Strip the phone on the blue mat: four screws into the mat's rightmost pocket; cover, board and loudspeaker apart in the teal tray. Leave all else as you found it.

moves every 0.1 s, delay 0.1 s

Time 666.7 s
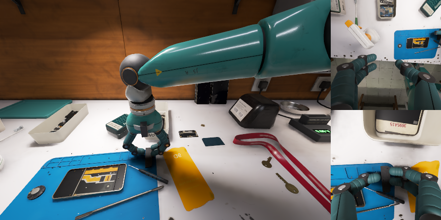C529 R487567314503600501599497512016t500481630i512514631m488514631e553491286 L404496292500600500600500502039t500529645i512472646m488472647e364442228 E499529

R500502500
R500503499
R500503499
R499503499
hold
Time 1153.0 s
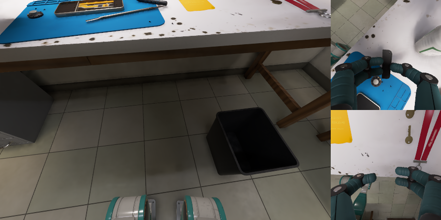C557 R562507330502600501597497523035t500473629i512526630m488526630e619466286 L420516326466587464430502571013t500517629i512487631m488487631e394439294 E500557

hold
E508492
E530468
E561435
E588406
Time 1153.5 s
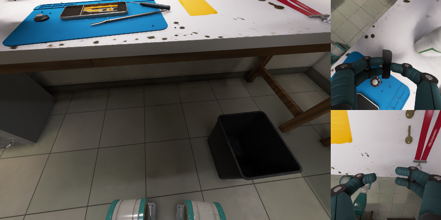C556 R563507329502600501598497521035t500473629i512526630m488526630e620467284 L422516327465587465431502572013t500517629i512487631m488487631e394440296 E502555

E603390
E600393
E579416
E547450
hold
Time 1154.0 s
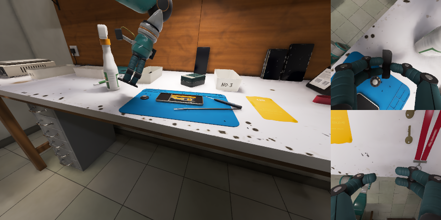C528 R596519286502600500597497474035t500473629i512526630m488526630e626478220 L470528349453587484472502596013t500517629i512487631m488487631e431451334 E530525

hold
hold
hold
hold
hold
L502504499500498502500
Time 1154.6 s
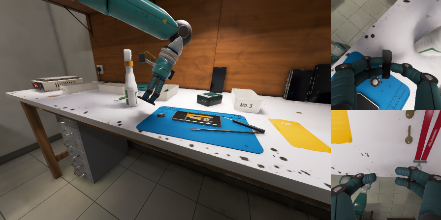C521 R603520276502600499594497466035t500473629i512526630m488526630e627479208 L483529351452587489481502598013t500517629i512487631m488487631e443452339 E534521

L505509498499496503500
L506511498499496502500
L505510499499496502500
L503507499
L501505500
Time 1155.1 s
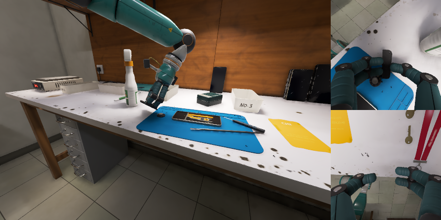C521 R603520276502600499594497466035t500473629i512526630m488526630e627479208 L486534350449585484474503597013t500517629i512487631m488487631e448455340 E534521

L500505500
L500505500
hold
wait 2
L500501500
hold
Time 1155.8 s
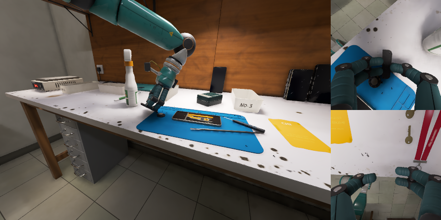C521 R603520276502600499594497466035t500473629i512526630m488526630e627479208 L486536350449585484474503597013t500517629i512487631m488487631e449457340 E534521

L501502500
hold
L501502500
hold
hold
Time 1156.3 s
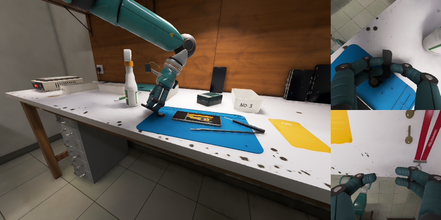C521 R603520276502600499594497466035t500473629i512526630m488526630e627479208 L486536350449585484474503597013t500517629i512487631m488487631e449457340 E534521

hold
L500501500
L501501500
hold
L502500500
L503500500
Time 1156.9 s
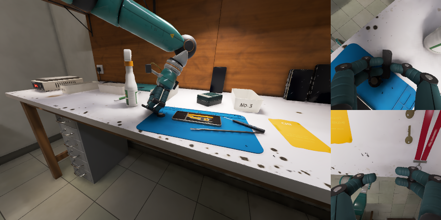C521 R603520276502600499594497466035t500473629i512526630m488526630e627479208 L486537350449585484474503597013t500517629i512487631m488487631e450458340 E534521

L503500500
L503500501
L504500501
L504500501
L504500501
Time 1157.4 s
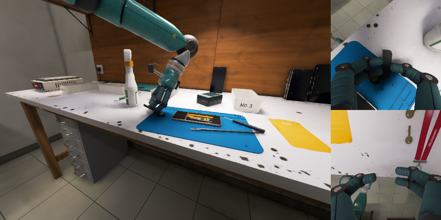C521 R603520276502600499594497466035t500473629i512526630m488526630e627479208 L488537350449585484474503597013t500517629i512487631m488487631e451458340 E534521

L504500501
L503500501
L502500501
hold
hold
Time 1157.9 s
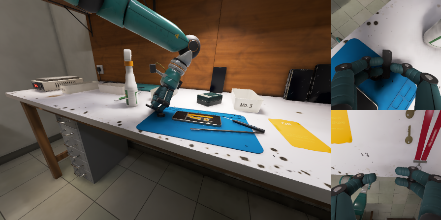C521 R603520276502600499594497466035t500473629i512526630m488526630e627479208 L490537351449585484474503597013t500517629i512487631m488487631e453458340 E534521

hold
hold
hold
hold
hold
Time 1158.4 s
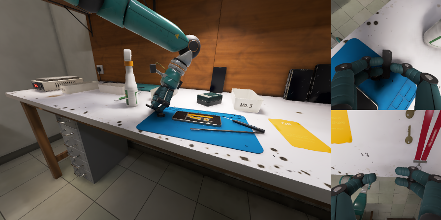C521 R603520276502600499594497466035t500473629i512526630m488526630e627479208 L490537351449585484474503597013t500517629i512487631m488487631e453458340 E534521

hold
hold
L498500501500504500500
L497500502500509500500
L498500502500512500500
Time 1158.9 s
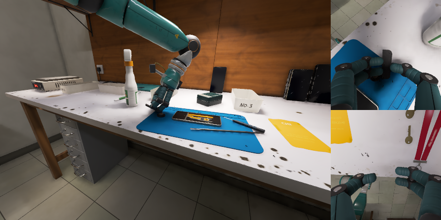C521 R603520276502600499594497466035t500473629i512526630m488526630e627479208 L489537351448585486478503598013t500517629i512487631m488487631e453458340 E534521

L500500502500513500500
L500500503500514500500
L500500503500514500500
L500500503500514500500
L501500503500513500500
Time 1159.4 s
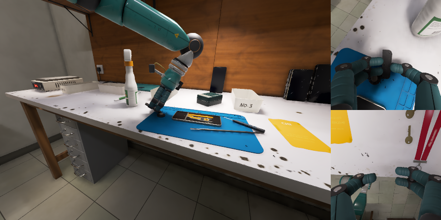C521 R603520276502600499594497466035t500473629i512526630m488526630e627479208 L489537353447585500504503600013t500517629i512487631m488487631e452457340 E534521

L501500502501508500500
hold
hold
L501500500499503500500
L503499500499506500500
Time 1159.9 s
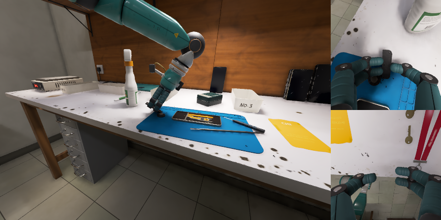C521 R603520276502600499594497466035t500473629i512526630m488526630e627479208 L489537354447585506514502599013t500517629i512487631m488487631e452457340 E534521

L504499500500509500500
L503500501501511500500
L503501502500512500500
L503500502500512500500e502494499
L503500501500512500500
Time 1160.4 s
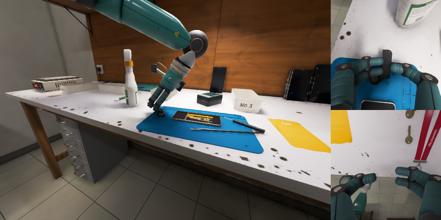C521 R603520276502600499594497466035t500473629i512526630m488526630e627479208 L491537355449585515532502595013t500517629i512487631m488487631e452456340 E534521

L503500501500512500500
L503502501500512500500
L504499501500512500500
L503499500
L503500498500500500500
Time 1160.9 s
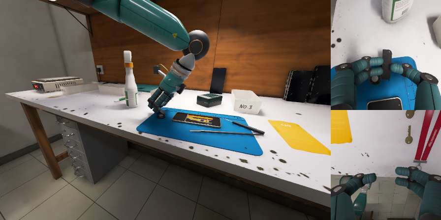C520 R604520276502600499594498466035t500473629i512526630m488526630e627478208 L493536355454585526552502585013t500517629i512487631m488487631e453454339 E534521

L504500497500497500500
L504500497500496500500
L503500497500497500500
L503500497500497500500
hold
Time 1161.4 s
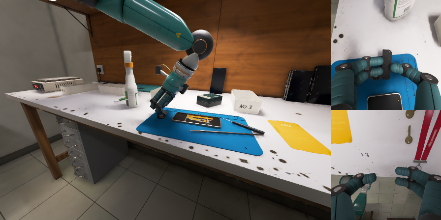C520 R604520276502600499594497466035t500473629i512526630m488526630e627478208 L495536354452585524548502588013t500517629i512487631m488487631e455454339 E534521

hold
hold
L500498501
L500496501500499500500
L499496501500494501500
L497498500500489501500
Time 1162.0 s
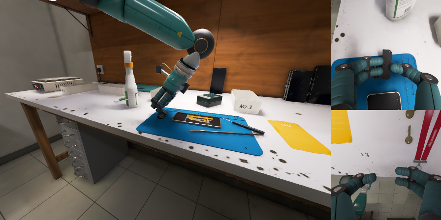C520 R604520276502600499594497466035t500473629i512526630m488526630e627478208 L495535354452585523546502589013t500517629i512487631m488487631e455454339 E534521

L495500499500487501500
L495500499501487502500
L495499499501487502500
L495499499500486501500
L495500499500486501500
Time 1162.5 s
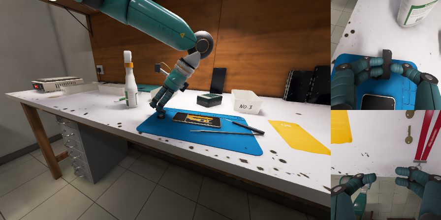C520 R604520276502600499594497466035t500473629i512526630m488526630e627478208 L493535353446583512525502597013t500517629i512487631m488487631e456455340 E534521

L494500499500487502500
L495500499500487502500
L495500500501486501500
L495500500501487501500
L495500499500488502500
